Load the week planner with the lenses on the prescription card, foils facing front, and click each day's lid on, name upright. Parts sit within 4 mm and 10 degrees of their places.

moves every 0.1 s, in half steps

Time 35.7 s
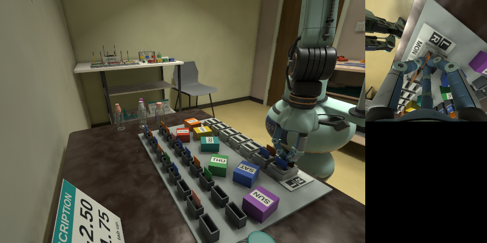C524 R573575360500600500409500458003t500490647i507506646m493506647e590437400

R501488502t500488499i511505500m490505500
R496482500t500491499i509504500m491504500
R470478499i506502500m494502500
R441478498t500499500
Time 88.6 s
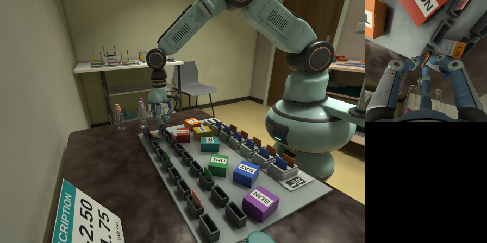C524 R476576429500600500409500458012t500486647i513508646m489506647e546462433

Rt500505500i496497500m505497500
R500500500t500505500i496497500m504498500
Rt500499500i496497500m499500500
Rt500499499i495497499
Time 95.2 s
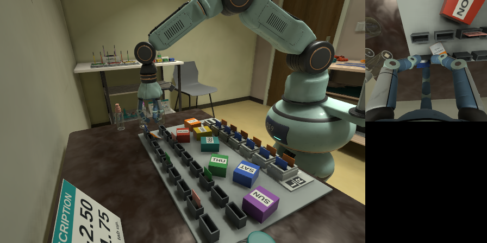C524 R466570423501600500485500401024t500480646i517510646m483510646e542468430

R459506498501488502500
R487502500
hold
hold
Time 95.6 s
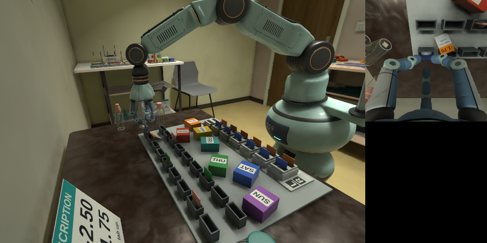C524 R461571422501600501491501400024t500480646i517510646m483510646e539474430

R500514500t500504500i496498500m504498500
R497528499
R497528499t500504500m504497500
R500520500t500504500i496498500m504497500
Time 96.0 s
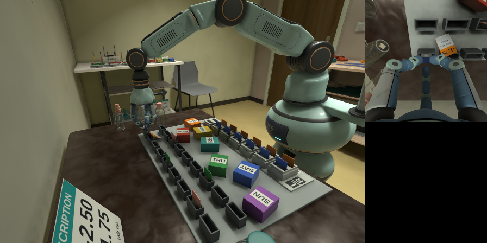C524 R460575422501600500490501400016t500484646i514508646m486508647e538476430

R502510499t500504500i496498500m504497500
Rt500504500i496498500m504498500
R500500500t500504500i496498500m504498500
Rt500504500i496498500m505498500
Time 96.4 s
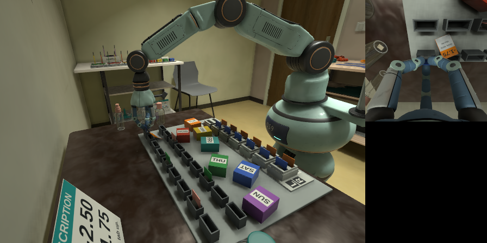C524 R460577422501600500490501400008t500488646i510506646m490506647e538476429

Rt500505500i496497500m501500500
Rt500505500i500500499
Rt500501499i498499499m503498498
Rt500503498i494497497m509494496
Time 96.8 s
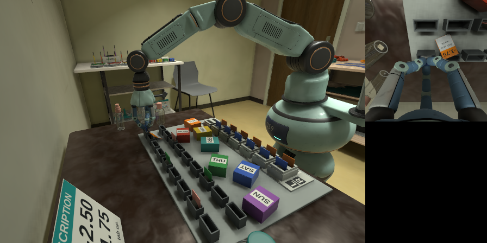C524 R460577422501600500490501400004t500492647i509505647m491506647e538476430

Rt500506496i489494494m513491493
Rt500509495i487494492m515491491
Ri488495493
Rt500509495
R500500500
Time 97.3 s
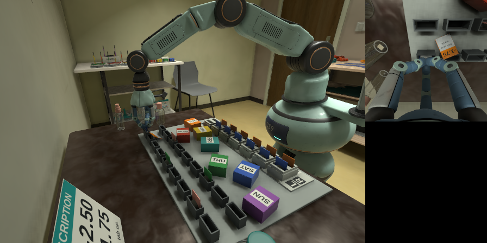C524 R460577422501600500490501400000t500492646i507503646m492505647e538476429

Rm513492492
hold
R500494500
R500466500
R503436501500502500500
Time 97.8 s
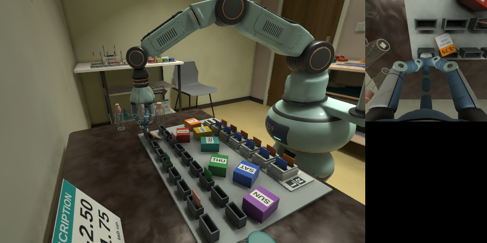C524 R460572422500600500490500400000t500492646i507503646m492505647e539475430

R513432504500514500500
R526442507500532500500
R542462508500554500500
R555478511500570500500i488497494
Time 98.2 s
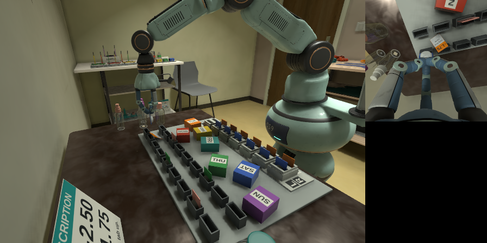C524 R467561424500600500460500408000t500493646i506503646m492505647e545464430

R560490512499580498500
R561496514499584498500i489495493
R561500514500586500500
R563500513500586500500
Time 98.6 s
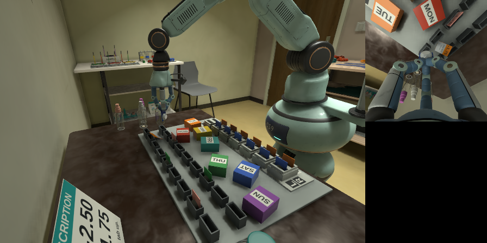C524 R481560427500600500413500450000t500493646i506502645m492505647e554453432

R563500513499586498500
R563500513499586498500
R561500514499584498500
R564500515500586500500
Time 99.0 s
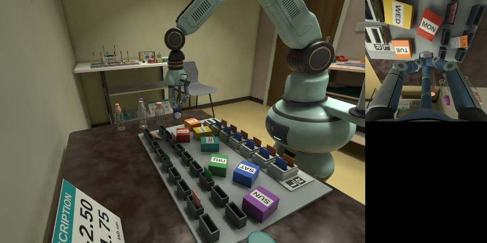C524 R495560430500600500401500513000t500493646i506502645m492505647e562445434

R564500515500588500500
R563500513499586498500
R563500513499586498500
R561500514499586498500
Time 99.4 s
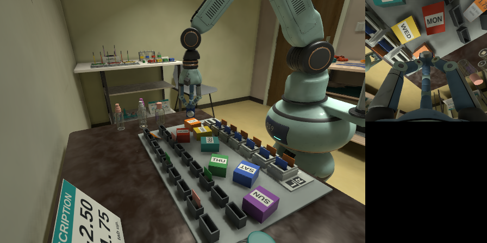C524 R509560433500600500429500570000t500493646i506502645m492505647e571438435

R563500513499586498500
R563500513502586499500
R561500514502582499500
R558502513499576498500
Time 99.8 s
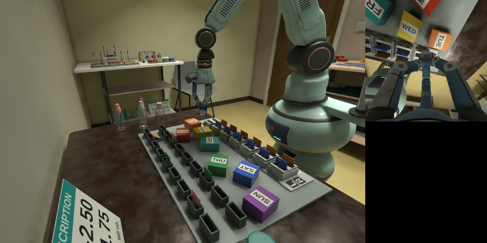C524 R521560436500600500478500598000t500493646i506502645m492505647e579433436

R547510510499560498500
R533516508500542500500
R518512504500522500500
hold
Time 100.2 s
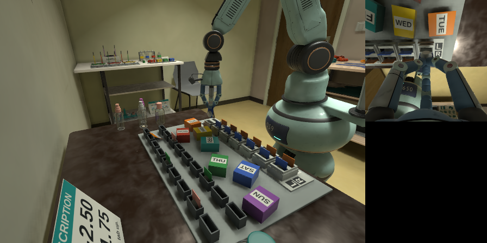C524 R529562438500600500512500599000t500493646i506502645m492505647e582431437

hold
hold
R500510500
R503518501502502499500
R503524501
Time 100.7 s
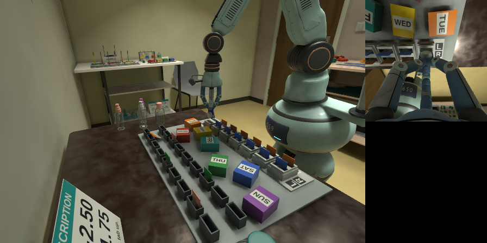C524 R529564438500600500512500599000t500493646i506502645m492505647e581432437

R500530500500500500500
R500536500
R501540502
R501526502
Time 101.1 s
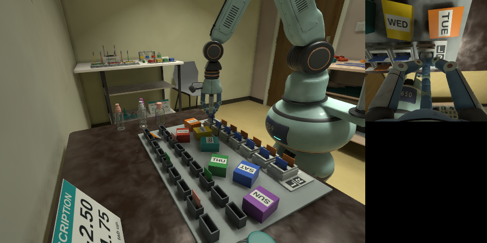C524 R529572438501600500512500599000t500493646i506502645m492505647e575436437

hold
hold
hold
R499502498
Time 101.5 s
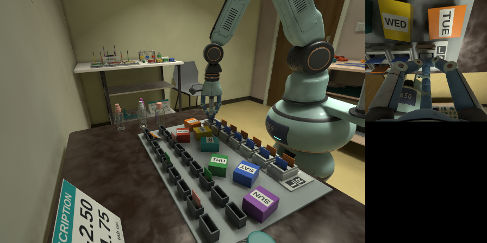C524 R529573438500600500512500599000t500493646i506502645m492505647e574436437

R499508498
R500510500
R500508500
hold
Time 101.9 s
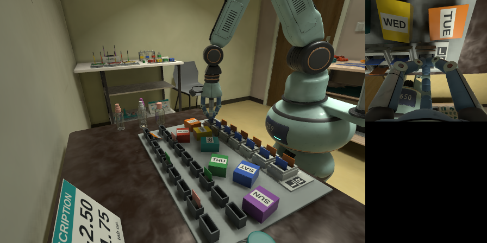C524 R529575438501600500512500599000t500493646i506502645m492505647e572437437

hold
R500500500t500507496i490495494m512492492
R501502502t500503499i495498498m506496497
R501500502t500499500i501500500m499500500
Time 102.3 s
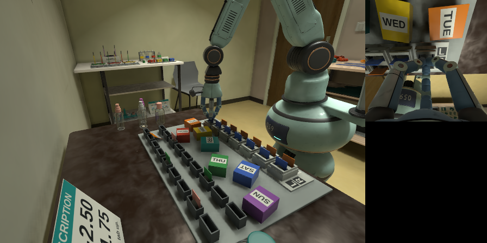C524 R529575438500600500512500599001t500492646i507502646m492505647e572437437

R500494500t500498500i502502500m498501500
R500486500t500496500i504503500m497502500
R497480499500498500500t500491500i508506500m491505499
R487472496500488500500t500491500i508506501m492505499
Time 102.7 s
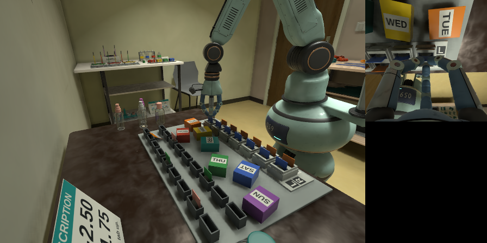C524 R529572438500600500512500599010t500487646i511505646m488507647e574436437

R472468489500472500500m495503499
R453478483500448500500t500497500
R437494478500426500500
R430500477500416500500
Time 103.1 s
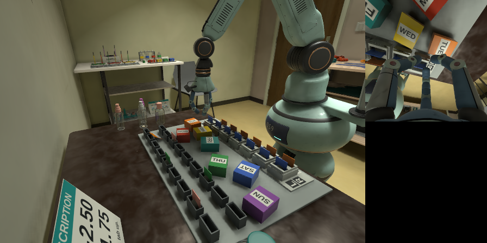C524 R517568434500600500467500594023t500481646i516509647m483510646e573437435

R430500477500412500500
R432500476500410500500
R432500476498410501500
R430500477498410501500
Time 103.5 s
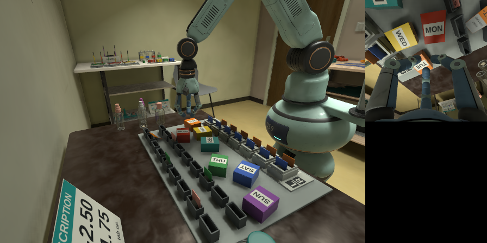C524 R502568429501600500415501552023t500480646i517509647m483510646e564443433

R430500477500410500500
R432500476501410502500
R432500476499410503500
R433500478498410501500
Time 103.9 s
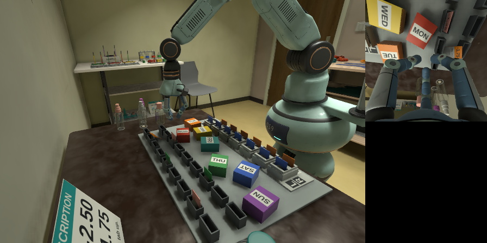C524 R487568423501600500401501486023t500480646i517509647m483510646e556451431

R436504479500414500500
R445512480501428502500
R459520485499446503500
R479514493498470501500
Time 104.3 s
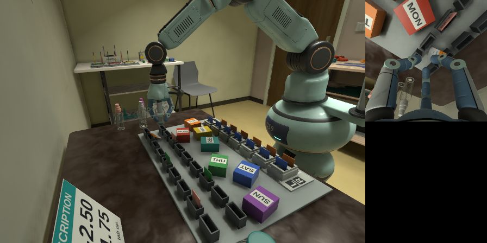C524 R477570420501600500417500444023t500480646i517509647m483510646e548459429

hold
R501500502501500502500
hold
R500500500
